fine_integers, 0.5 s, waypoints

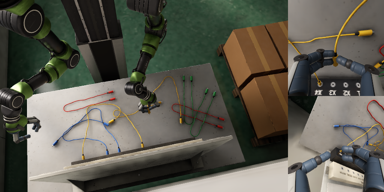R 360 -379 1100, 19 19 -96, -70 71 0, 24, tips 0 -21 129, 12 20 131, -12 20 131. L 286 200 899, 23 -1 -97, 6 100 1, 3, tips 0 9 126, 12 -11 130, -12 -12 131. Base. Camera 694 88 2153, -37 8 -93, 19 98 0
35967,-37884,110032,-10912,26746,1490,2384,0,-2051,12897,1151,2043,13073,-1152,2042,13111,28580,19996,89892,860,29094,20,341,0,893,12633,1151,-1117,13022,-1152,-1199,13146,0,0,0

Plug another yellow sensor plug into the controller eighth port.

36026,-37940,109985,-10910,26746,1496,2369,0,-2021,12879,1152,2038,13028,-1151,2094,13098,26657,-1264,90128,2097,28786,-1692,0,0,-594,11552,1152,343,12136,-1152,415,12142,22,-6,-2
